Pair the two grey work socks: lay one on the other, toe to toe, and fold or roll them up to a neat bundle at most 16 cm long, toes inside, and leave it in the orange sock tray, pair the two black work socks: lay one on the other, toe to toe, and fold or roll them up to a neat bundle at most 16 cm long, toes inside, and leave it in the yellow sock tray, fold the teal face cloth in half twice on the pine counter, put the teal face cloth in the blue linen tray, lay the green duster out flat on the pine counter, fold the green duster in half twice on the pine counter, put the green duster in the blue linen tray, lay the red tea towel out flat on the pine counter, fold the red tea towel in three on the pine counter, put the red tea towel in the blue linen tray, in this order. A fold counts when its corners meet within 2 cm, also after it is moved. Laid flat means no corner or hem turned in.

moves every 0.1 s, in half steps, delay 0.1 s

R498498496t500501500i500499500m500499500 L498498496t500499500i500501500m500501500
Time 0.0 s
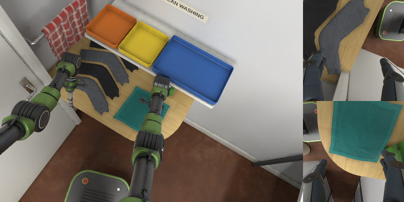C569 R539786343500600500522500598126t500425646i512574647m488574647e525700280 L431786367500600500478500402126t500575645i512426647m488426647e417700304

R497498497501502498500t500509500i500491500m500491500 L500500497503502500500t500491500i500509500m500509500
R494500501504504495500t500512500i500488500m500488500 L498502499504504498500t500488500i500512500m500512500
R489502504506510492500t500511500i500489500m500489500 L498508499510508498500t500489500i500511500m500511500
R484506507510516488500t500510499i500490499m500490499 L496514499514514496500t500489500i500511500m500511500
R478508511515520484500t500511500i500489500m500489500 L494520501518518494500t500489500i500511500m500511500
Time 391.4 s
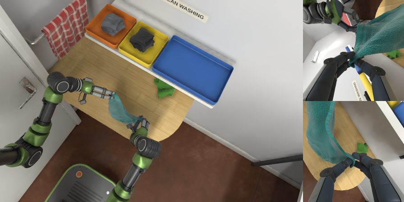C569 R522761323510554583569436533000t500491646i512505647m488505647e488754214 L485737346596523483492578562000t500504644i512496647m488496646e397752278

R530478473495502468500 L510522482536516501500
R530480473496504471500 L510524482536516501500
R529482474497504469500 L511524480536516501500
R527482473497504469500 L511526480536518501500
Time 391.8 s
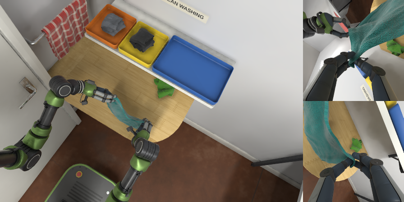C569 R527758319520554582558426534000t500491646i512505647m488505647e488754212 L487741343594528479498565576000t500504644i512496647m488496646e396752275

R526482475495504468500 L511526480536518501500
R526482475495504468500 L511528480537518502500
R526482475494504469500 L512528482536516501500
R526482475494502469500 L514528480536516501500
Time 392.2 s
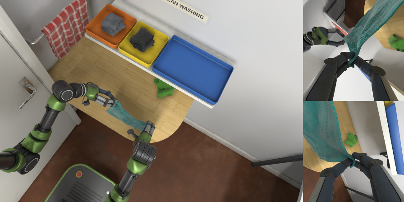C569 R532755315532551580544417535000t500491646i512505648m488505647e486754209 L489746340591533476506547588000t500504644i512496647m488496646e394753271

R523484478496502471500 L514528480533516501500
R520486478496502473500 L512526482530514501500
R514488483496502479500 L509522486526512500500
R510490488498502483500 L506516489518508500500
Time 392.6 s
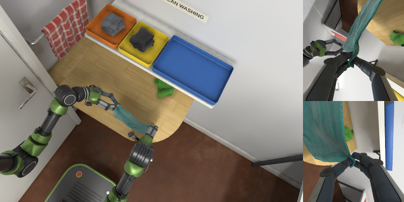C569 R536753311540547578532412537000t500492645i512505648m488505647e485754207 L491750338589538474514532594000t500504644i512496647m488496646e393753268

R506494492 L503510493i500525486
L501504496506502499500
hold
hold
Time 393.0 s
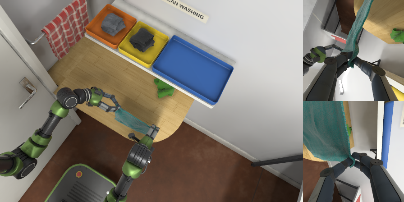C569 R538752310544545578527411537000t500492645i512505648m488505647e484754207 L492752337588539474516526595000t500504644i512496647m488496646e393754267

hold
hold
hold
hold
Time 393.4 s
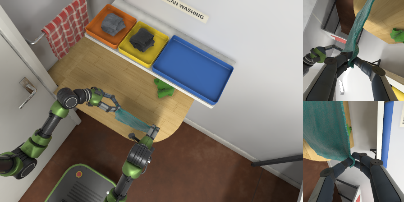C569 R538752310544545578527411537000t500492645i512505648m488505647e484754207 L492752337588539474516525595000t500504644i512496647m488496646e393754267

hold
hold
hold
hold
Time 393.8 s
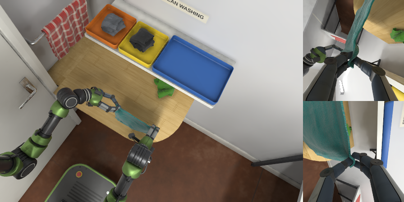C569 R538752310544545578527411537000t500492645i512505648m488505647e484754207 L492752337588539474516525595000t500504644i512496647m488496646e393754267

hold
hold
hold
hold
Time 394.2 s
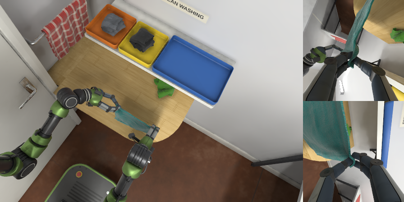C569 R538752310544545578527411537000t500492645i512505648m488505647e484754207 L492752337588539474516525595000t500504644i512496647m488496646e393754267

hold
hold
hold
hold
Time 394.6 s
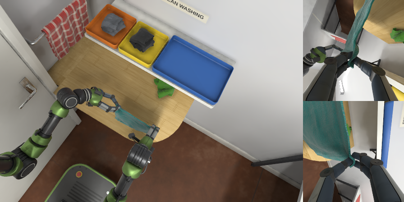C569 R538752310544545578527411537000t500492645i512505648m488505647e484754207 L492752337588539474516525595000t500504644i512496647m488496646e393754267

R500506500 L500506500502500501500
R503512500499500502500 L499512502502502501500
R507524503496500502500 L499524507502502504500
R509532508495500503500 L501532511503502505500
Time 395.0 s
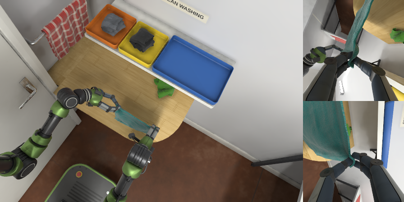C569 R538753310544546578527411537000t500492645i512505648m488505647e484754207 L492753337588540474517525595000t500504644i512496647m488496646e393754267

R511538514495500503500 L506538518503502505500
R514540521495500503500 L510540523503502505500
R517538529493500502500 L514538530503502505500
R521536535492500504500 L519536536
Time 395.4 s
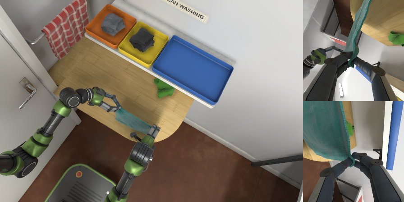C569 R540759313543549576529413540000t500492645i512505648m488505647e486754209 L493759340587543474517524595000t500504644i512496647m488496646e394753270

R524532540492500504500 L523534542505500504500
R526530544493500505500 L525532546505500504500
R527530546493500505500 L525530546505500504500
R527530546495500503500 L525530546503500505500
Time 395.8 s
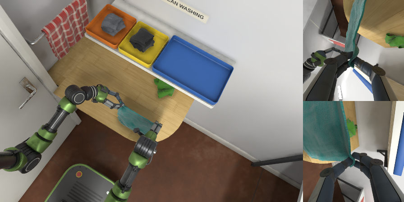C569 R544765320542553574531415543000t500492645i512505648m488505647e489753216 L497765347585545474517523596000t500504644i512496647m488496646e398752275

R526532544493500502500 L523532545503500505500
R524534543492500504500 L523532545
R523534542492500504500 L523534542505500504500
R521534540492500504500 L521536540505500504500
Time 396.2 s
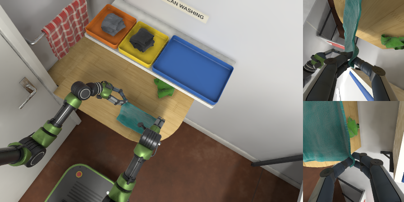C569 R548770327541556572532418546000t500492645i512505648m488505647e493752223 L501770354584547474517522596000t500504644i512496647m488496646e402750281

R523534539492500504500 L521536540506498505500
R523536539491500505500 L521538538
R523536539491500505500 L521536538503498505500
R523538539492500506500 L521538538503500505500
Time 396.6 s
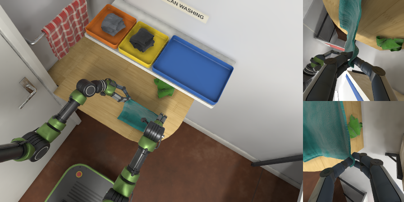C569 R552776333539561569534421550000t500492645i512505648m488505647e497750231 L504776360583549476516520597000t500504644i512496647m488496646e406748286

R521538538493500505500 L520538539503500505500
R522538536492500504500 L520538539505500504500
R522538536492500504500 L520540539505500504500
R521538535491500505500 L519540536505500504500
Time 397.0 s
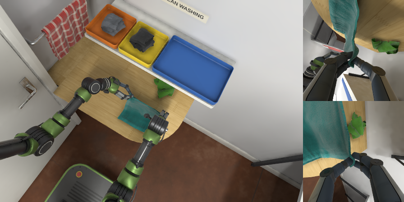C569 R555782339538564567536423553000t500491645i512505648m488505647e500748236 L508782366582551476516520597000t500504644i512496647m488496646e409746291

R519536534 L518536535505500504500
R517532529493500505500 L516534531503500505500
R514526524495498503500 L511526524
R510520516 L509520518
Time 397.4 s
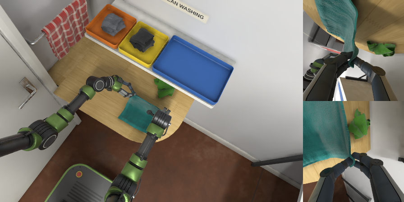C569 R558789345536568564538427557000t500491645i512505648m488505647e504743244 L511789372581554477516518597000t500504644i512496647m488496646e414741298

R505510509497500500500 L504512508503498503500
hold
L498500499
hold
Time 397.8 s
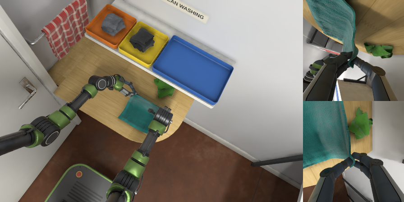C569 R559791347536569563539428558000t500491645i512505648m488505647e505742246 L512791374581555478515517597000t500504644i512496647m488496646e415741299

L497498500500500500500
hold
hold
hold
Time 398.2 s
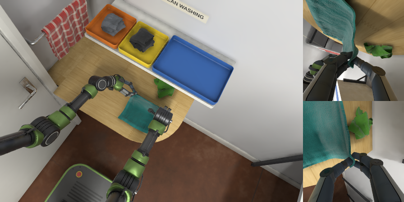C569 R559791347536569563539428558000t500491645i512505648m488505647e505742246 L512791374581555478515518597000t500504644i512496647m488496646e415740300

R498500493499500502500 L495498493502500501500
R494502488 L491500485
R489506478496500502500 L486506476503500503500
R484510472495500503500 L482510468505502504500
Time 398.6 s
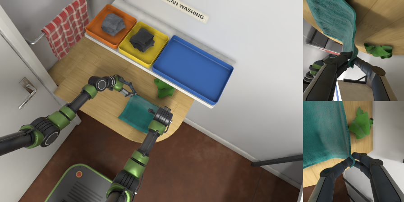C569 R559791346535570562539429558000t500491645i512505648m488505647e505743245 L511791373580555478515517597000t500504644i512496647m488496646e414741298

R481512466492500504500 L477512461506502505500
R479516462491500505500 L474516456505502507500
R479520460491500505500 L473518454505500507500
R477522458491500505500 L474522453505500504500
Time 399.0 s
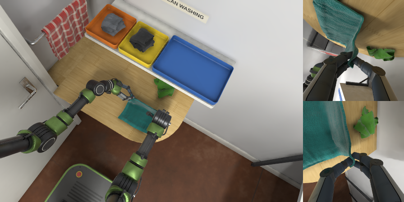C569 R556794341533574559541432561000t500491646i512505648m488505647e503744242 L508794367578558479515515598000t500504644i512496647m488496646e411745292

R479524460491500505500 L474524453506500502500
R477526461489500507500 L474526453
R478526464489500507500 L473526454506500502500t500472481
R478528464489500507500 L471528456506500502500
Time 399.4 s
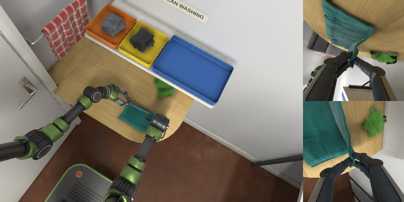C569 R553797335531577555543436564000t500491646i512505648m488505647e502746240 L505798360578559480515513598000t500504644i512496647m488496646e408748286

R481528466491500505500 L474528459
R484526469492498504500 L478526464504500501500
R487522474493500502500 L483522471504500501500
R490516481495500503500 L486518479
